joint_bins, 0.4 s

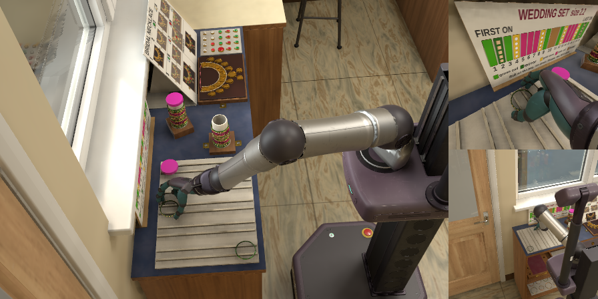R joints -25 67 -29 96 7 -25 78, 681 3 28, 48 32 -82, 63 -77 6, 65, tips 15 6 125, 23 86 125, 6 86 125, -10 40 66, -22 39 59. Torso joints 766. Base. Camera 451 798 1297, 3 -62 -78, -100 3 -6

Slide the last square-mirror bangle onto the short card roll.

128 129 128 128 129 127 128 147 128 130 128 128 126 128 128 125 128 128 128 127 128 128 128 128 128 128 128
